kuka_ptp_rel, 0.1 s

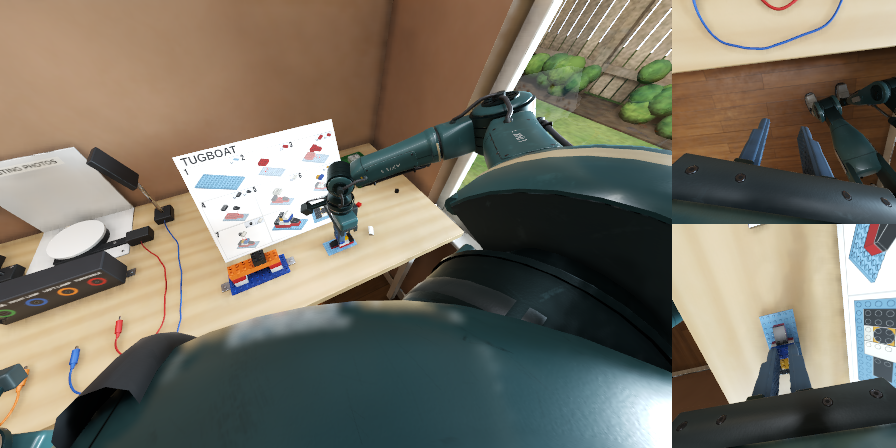R joints 79 61 -109 108 -105 65 -27, 392 -294 826, 0 0 -100, 98 -21 0, 13. L joints 94 77 -124 132 70 -66 -153, 294 299 869, 0 -2 -100, -52 -85 2, 38. Torso joints 431. Base. Head -38 51. Camera 88 -46 1353, 50 -39 -77, -61 -79 0

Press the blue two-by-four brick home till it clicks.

R: PTP_REL {A1 -0.23, A2 -0.37, A3 -0.18, A4 -0.16, A5 -0.70, A6 0.03, A7 0.58}
L: PTP_REL {A1 0.02, A2 -0.06, A3 0.03, A4 -0.05, A5 0.08, A6 -0.03, A7 -0.01}
